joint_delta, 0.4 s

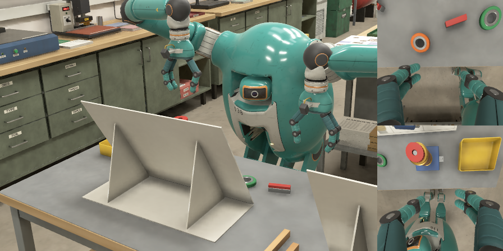R joints 131 56 -79 104 118 -93 162, 422 -67 221, 0 0 -100, 9 -100 0, 58, tips 0 -38 146, 12 37 147, -12 37 147. L joints 59 98 -25 124 -75 95 -43, 372 348 113, 0 0 -100, 0 -100 0, 78, tips 0 48 145, 12 -47 147, -12 -47 147. Torso joints 437. Base. Camera 1515 883 637, -71 -61 -35, -64 77 -5

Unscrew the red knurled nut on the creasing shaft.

R502505502508501501504501t500500500i500500500m500500500 L500504502507504499505501t500500500i500500500m500500500 B570535540
